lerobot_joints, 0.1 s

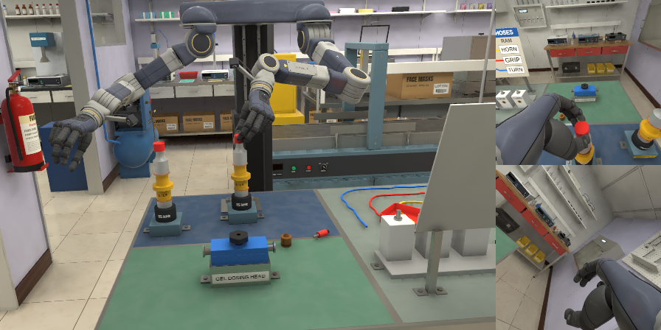R joints 84 60 -86 76 24 -20 25, 587 -562 213, 49 -33 -81, 83 -10 54, 48, tips 15 15 124, 24 78 126, 6 78 125, -10 40 66, -22 39 60. L joints 6 63 -77 88 21 -72 103, 534 -129 239, 14 -53 -84, -98 -22 -3, 20, tips 18 -30 124, 25 -65 125, 7 -65 124, -10 -43 56, -22 -41 51. Torso joints 707. Base. Camera 1572 -254 488, -94 13 -30, 14 99 -3
{"right_j1.pos": 83.6, "right_j2.pos": 60.5, "right_j3.pos": -85.5, "right_j4.pos": 76.1, "right_j5.pos": 23.5, "right_j6.pos": -19.7, "right_j7.pos": 25.1, "right_grip.pos": 50, "right_thumb_x.pos": 15.3, "right_thumb_y.pos": 15.5, "right_thumb_z.pos": 124.1, "right_index_x.pos": 23.5, "right_index_y.pos": 78.0, "right_index_z.pos": 125.5, "right_middle_x.pos": 6.0, "right_middle_y.pos": 78.3, "right_middle_z.pos": 125.4, "right_ring_x.pos": -10.0, "right_ring_y.pos": 40.4, "right_ring_z.pos": 66.0, "right_little_x.pos": -21.5, "right_little_y.pos": 39.2, "right_little_z.pos": 59.5, "left_j1.pos": 5.8, "left_j2.pos": 62.5, "left_j3.pos": -76.7, "left_j4.pos": 88.4, "left_j5.pos": 21.3, "left_j6.pos": -71.8, "left_j7.pos": 102.8, "left_grip.pos": 21, "left_thumb_x.pos": 17.8, "left_thumb_y.pos": -30.0, "left_thumb_z.pos": 124.0, "left_index_x.pos": 24.6, "left_index_y.pos": -65.1, "left_index_z.pos": 124.6, "left_middle_x.pos": 7.1, "left_middle_y.pos": -64.6, "left_middle_z.pos": 124.3, "left_ring_x.pos": -9.8, "left_ring_y.pos": -43.2, "left_ring_z.pos": 55.5, "left_little_x.pos": -22.4, "left_little_y.pos": -41.5, "left_little_z.pos": 50.8, "t1.pos": 706.6, "forward.pos": 0.0, "left.pos": 0.0, "turn_left.pos": 0.0}

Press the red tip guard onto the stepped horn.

{"right_j1.pos": 83.2, "right_j2.pos": 60.7, "right_j3.pos": -85.5, "right_j4.pos": 75.7, "right_j5.pos": 23.7, "right_j6.pos": -19.7, "right_j7.pos": 25.1, "right_grip.pos": 50, "right_thumb_x.pos": 15.0, "right_thumb_y.pos": 14.6, "right_thumb_z.pos": 124.4, "right_index_x.pos": 23.6, "right_index_y.pos": 77.9, "right_index_z.pos": 125.5, "right_middle_x.pos": 6.3, "right_middle_y.pos": 78.7, "right_middle_z.pos": 125.5, "right_ring_x.pos": -10.3, "right_ring_y.pos": 39.7, "right_ring_z.pos": 65.4, "right_little_x.pos": -21.3, "right_little_y.pos": 39.3, "right_little_z.pos": 59.5, "left_j1.pos": 5.4, "left_j2.pos": 62.0, "left_j3.pos": -77.2, "left_j4.pos": 86.9, "left_j5.pos": 21.6, "left_j6.pos": -71.5, "left_j7.pos": 102.7, "left_grip.pos": 6, "left_thumb_x.pos": 18.7, "left_thumb_y.pos": -63.0, "left_thumb_z.pos": 110.0, "left_index_x.pos": 21.9, "left_index_y.pos": -50.9, "left_index_z.pos": 119.8, "left_middle_x.pos": 5.8, "left_middle_y.pos": -49.0, "left_middle_z.pos": 118.0, "left_ring_x.pos": -9.9, "left_ring_y.pos": -43.3, "left_ring_z.pos": 55.4, "left_little_x.pos": -22.1, "left_little_y.pos": -41.4, "left_little_z.pos": 50.5, "t1.pos": 705.6, "forward.pos": 0.0, "left.pos": 0.0, "turn_left.pos": 0.0}
